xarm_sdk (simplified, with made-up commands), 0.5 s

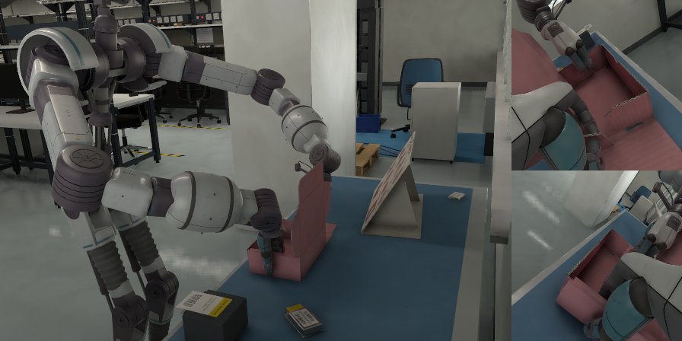R 618 -75 31, 0 -1 -100, -14 99 -1, 6, tips 23 35 154, 26 63 151, 8 60 80. L 652 159 36, 0 1 -100, -5 100 1, 0, tips 23 -46 132, 28 -65 135, 9 -57 78. Base. Camera 1150 -1190 714, -43 85 -30, 90 44 -6
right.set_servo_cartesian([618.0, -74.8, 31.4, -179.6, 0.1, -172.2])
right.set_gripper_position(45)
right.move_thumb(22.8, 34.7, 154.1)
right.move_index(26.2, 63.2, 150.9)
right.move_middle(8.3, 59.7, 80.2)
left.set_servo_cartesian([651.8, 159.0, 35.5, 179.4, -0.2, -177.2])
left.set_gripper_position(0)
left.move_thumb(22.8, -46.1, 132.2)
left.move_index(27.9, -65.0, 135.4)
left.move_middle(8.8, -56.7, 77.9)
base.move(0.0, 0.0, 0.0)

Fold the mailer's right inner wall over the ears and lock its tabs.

right.set_servo_cartesian([618.7, -73.3, 25.0, -180.2, -0.2, -172.3])
right.set_gripper_position(0)
right.move_thumb(22.7, 52.5, 149.6)
right.move_index(25.2, 63.5, 151.6)
right.move_middle(8.3, 56.4, 79.7)
left.set_servo_cartesian([652.1, 160.2, 30.0, 179.4, -0.5, -177.1])
left.move_thumb(24.6, -50.9, 131.1)
left.move_index(28.7, -60.6, 133.0)
left.move_middle(8.8, -54.9, 79.5)
base.move(-0.2, 0.0, 0.0)
